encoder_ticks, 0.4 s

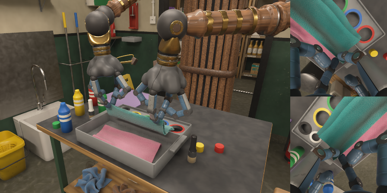R joints 33 56 -84 81 60 -85 46, 731 -99 128, 0 12 -99, 100 0 0, 2, tips 0 -9 178, 34 0 132, 0 12 179, -34 0 132. L joints 35 59 -88 82 64 -82 46, 731 113 128, 0 -12 -99, -100 1 0, 2, tips 0 9 178, 35 0 132, 0 -12 179, -34 0 132. Torso joints 503. Base. Camera 1231 398 428, -77 -52 -37, -56 83 0
2422,2685,1095,2972,2734,1079,2575,2,0,-9,178,34,0,132,0,12,179,-34,0,132,2441,2721,1047,2976,2776,1112,2576,2,0,9,178,35,0,132,0,-12,179,-34,0,132,503,0,0,2048

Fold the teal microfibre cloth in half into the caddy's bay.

2389,2685,1108,2902,2733,1109,2541,0,0,-3,175,34,0,133,0,6,176,-34,0,133,2408,2717,1058,2906,2775,1138,2541,1,0,3,175,35,0,132,0,-6,176,-34,0,133,503,0,0,2048
